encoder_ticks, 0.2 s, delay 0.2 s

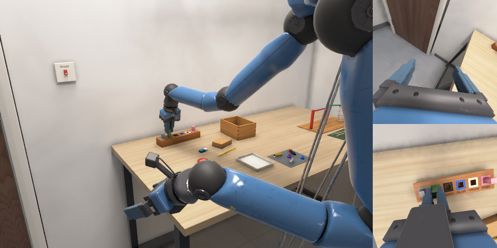R joints 31 39 55 -8 -77 12, 618 -574 76, 19 -27 -94, -68 -73 7, 14. L joints -1 -21 129 25 -56 159, 465 131 143, 76 -36 -54, -36 -93 12, 94. Torso joints 651. Base. Camera 224 672 530, 22 -92 -31, -97 -23 -2
2401,2496,2678,1958,1172,2184,14,2038,1804,3515,2335,1415,3859,94,651,0,0,2048

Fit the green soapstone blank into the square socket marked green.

2421,2538,2579,2006,1197,2167,8,2038,1804,3516,2335,1415,3859,94,651,0,0,2048
